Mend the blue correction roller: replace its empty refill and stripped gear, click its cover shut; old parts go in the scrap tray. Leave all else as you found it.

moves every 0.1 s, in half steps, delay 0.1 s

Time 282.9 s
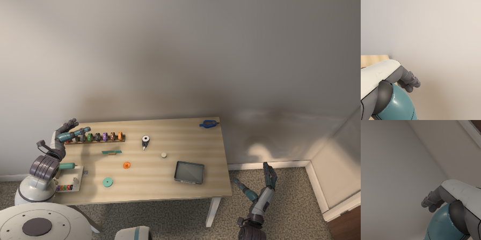C555 R572752358474518595586459531119t521486652i530630654m506630655e517808210 L381737413567512573570458443119t521513652i530370654m506370654e313808305

hold
Lt509495502i500496498m500499500
Lt546468501i502482492m500489498
Lt571431484i504471484m500472494
Lt561401459i506465476m500458485
Lt512395443i506469473m501456475
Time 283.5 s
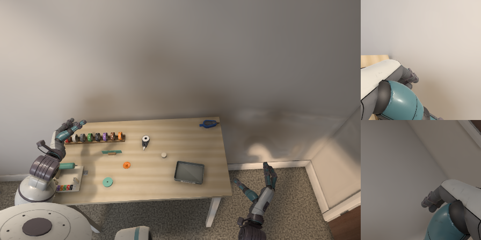C555 R572752358474518595586459531119t521486652i530630654m506630655e517808210 L381737413567512573570458443108t569483652i532353645m506356653e313808305

Lt478425455i504480481m501471479
Lt477465480i501494494m500489490
Lt488491495i498502502m500501501
Lt497510508i491530523m499527518
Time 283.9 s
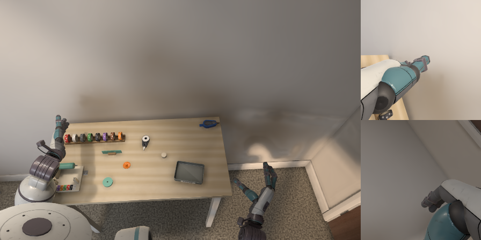C555 R572752358474518595586459531119t521486652i530630654m506630655e517808210 L381737413567512573570458443037t580377595i537327625m506313629e313808305

Lt490527515i488571532m499591520
Lt478543513i492596523m501621477
Lt462552499i498575506m503593444
Lt465542491i501541496m502538447
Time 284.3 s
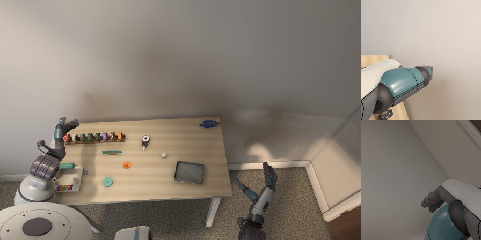C555 R572752358474518595586459531119t521486652i530630654m506630655e517808210 L381737413567512573570458442000t566401609i524396658m506408647e313808305

Lt478526492i500512498
Li500505499m501501494
Lt497502498
Ri499500500m500498500 Lt498502499i501506498
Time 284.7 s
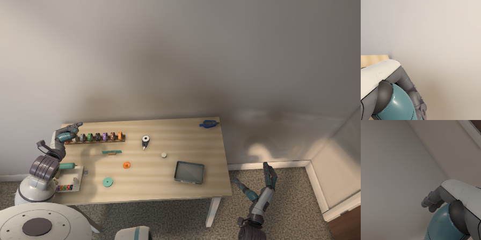C555 R572752358474518595586459531119t521486652i530630654m506630655e517808210 L381737413567512573571458443000t532443601i525435655m508445594e313808305

Ri497500500m500476498 Li501503499
Ri494500500m501446482 Lt499501499i500502499
Ri493500499m502434454 Li500501500
Rm502453449 Li500502499
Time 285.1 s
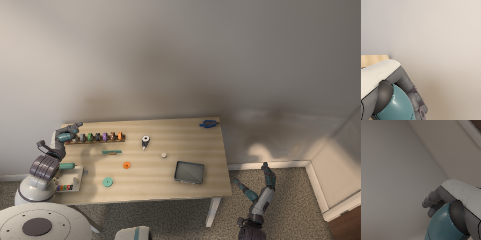C555 R572752358474518595586459531109t521486652i527630653m506601650e517808210 L381737413567512573570458443000t530445600i526439654m509445594e313808305

Rm502480464 Li500501500
hold
Rm500498492
Rm500500494
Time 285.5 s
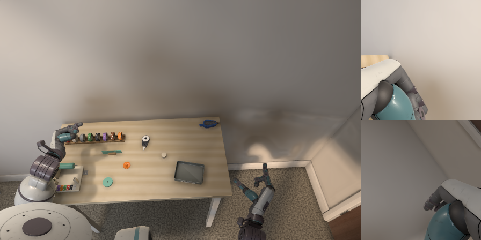C555 R572752358474518595586459531083t521486652i522626654m508554599e517808210 L381737413567512573570458443000t530445600i526439654m509445594e313808305

R500498500 L500496500e509502500
R500490500e502490499 L500490500e531508498
R500482500e503482498 L500480500e551508497
R500472500e503476498 L500472500e555500496
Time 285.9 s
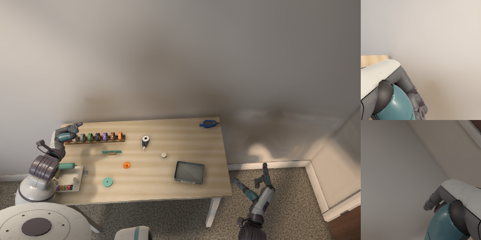C555 R572751358474518595586459531083t521486652i522625654m508554593e517807210 L381736413567512573570458442000t530445600i526439654m509445594e316808305

R500464500e503470501 L500464500e553490496
R500458500e504466503 L500456500e552480498
R500450500e505464504 L500448500e552474503
R500444500e507464508 L502444499e552470507
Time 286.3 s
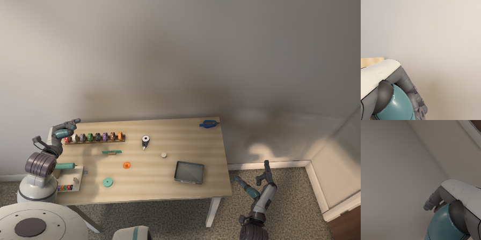C555 R572743358474518595586459531083t521486652i522625654m508554593e518801210 L381728413567512573570458442000t530445600i526439654m509445594e327806305

R500450500e504466507 L500448500e540468502
R500454500e500466504 L500454500e534466499
R500456500503500501500e501464502 L500456500e530466497
R500456500e502464503 L500454500503500501500e529464498
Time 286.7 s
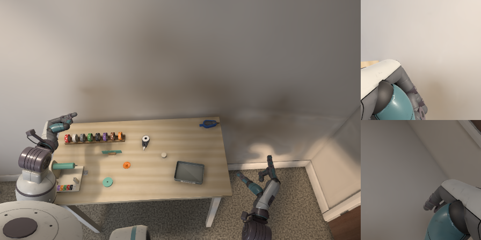C555 R572732358474518595586459531083t521486652i522625654m508554593e519794211 L381717413567512573570458442000t530445600i526439654m509445593e336799306

R502456499500500500500e503466505 L500454500e527464499
R500458500e501466506 L500458500e524464498
R500456500e501466506 L500456500e525462500
R500458500e500466504 L500458500e525462500
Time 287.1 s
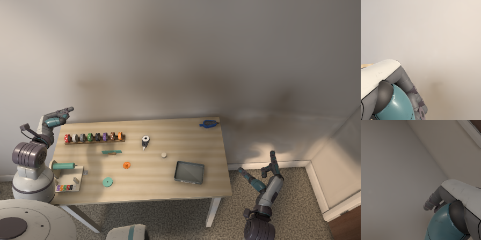C555 R572723358474517595586459531083t521486652i522625654m508554593e519786212 L381707413567511573570459442000t530445600i526439654m509445593e342791306

R500458500e500466504 L500458500e522460499
R500460500e497466504 L500460500e520462495
R500456500e498466505 L500456500e523458496
R500458500e497464504 L500456500e522458494
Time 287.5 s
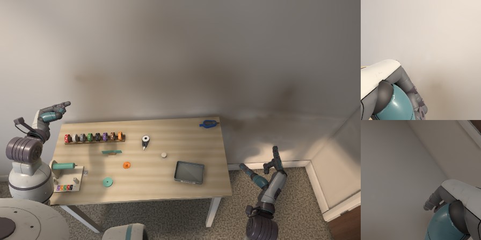C555 R572714358474517595586459531083t521486652i522625654m508554593e520779213 L381698413567511573570459442000t530445600i526439654m509445593e347783305

R500456500e497464504 L502454499e522456494
R500456500503500501500e498464505 L502454499e524456493
R500454500e498464505 L500452500e524454493
R500456500500500500500e497464506 L500456500e524454489
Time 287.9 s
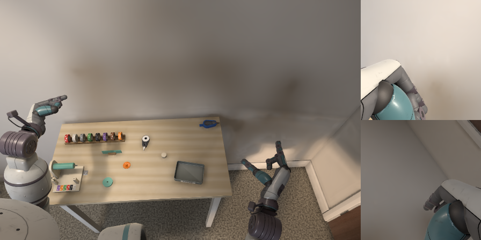C555 R572704358474516595586459530083t521486652i522625654m508554593e519771215 L381688412567511573570459442000t530445600i526439654m509445593e351773304

R500454500e498462508 L500452500e525452488
R499456498e497462506 L499454498500498500500e526452485
R499458498e496464505 L499456498e525452484
R500460500e495466507 L500460500e526454481
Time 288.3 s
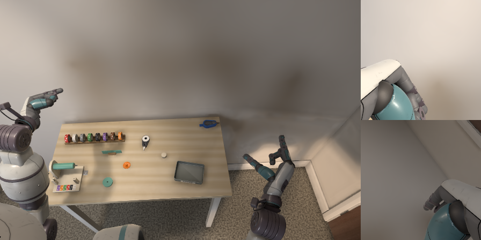C555 R572694358474516595586459530083t521486652i522625654m508554593e519763216 L381678412567511573570459442000t530445600i526439654m509445593e357763302

R500458500e496466509 L500460500500500500500e530452481
R502462499e496468509 L500464500e534452479
R502470499e494470506 L501472502e534456474
R500478500497500499500e491474505 L501482502e531460469
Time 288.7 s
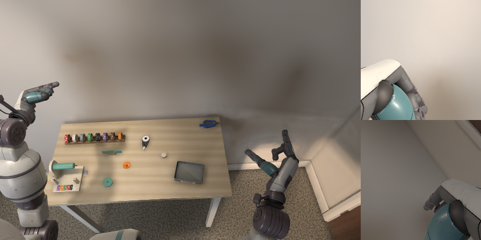C555 R572685358474516595586459530083t521486652i522625654m508554593e518756218 L381669412567511573570459442000t530445600i526439654m509445593e363752298

R498486501e493482504 L501492502497500499500e535472476
R500498500 L498504501e534488488
R501506502498500501500 L499514503e523500496
R501500502498500501500
